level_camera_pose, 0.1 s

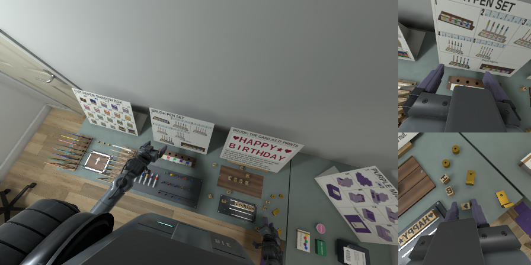R 424 946 -269, 40 82 40, 70 0 -71, 33. L -250 777 173, 18 74 65, 96 0 -26, 94. Base. Camera 1005, 0 95 31, 100 0 0
R606737183540582540570500429033 L438694293518574565596500474094 B500500500

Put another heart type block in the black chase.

R607737185519596520571501429033
